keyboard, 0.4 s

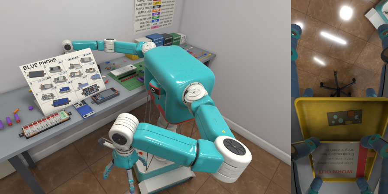R -535 683 1111, -12 99 -11, -1 -11 -99, 80, tips 0 -45 123, 47 0 123, 0 48 124, -48 0 123. L -37 574 312, 0 100 0, -36 0 93, 126, tips 0 73 123, 73 0 123, 0 -73 123, -73 0 123. Base. Camera 729, 3 62 79, 100 -6 0

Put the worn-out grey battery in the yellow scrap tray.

R> d1 f15 x15
